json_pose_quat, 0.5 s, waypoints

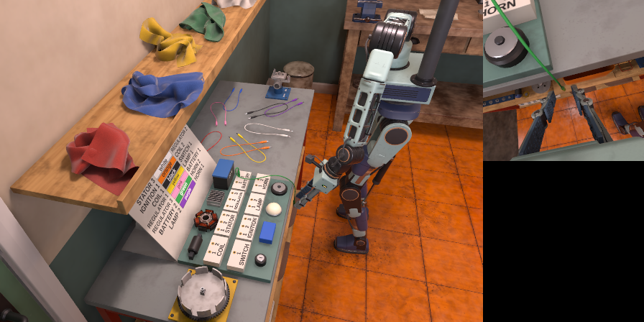R 291 505 736, 50 0 -87, 0 -100 0, 40. Base. Camera 243 1424 1721, 21 -72 -66, -97 -25 -3
{"arm": {"position": [0.291, 0.505, 0.736], "rotation": [0.001, 0.966, 0.003, 0.257], "gripper": 0.040}, "base": [0.000, 0.000, 0.000]}

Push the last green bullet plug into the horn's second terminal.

{"arm": {"position": [0.307, 0.503, 0.724], "gripper": 0.028}}
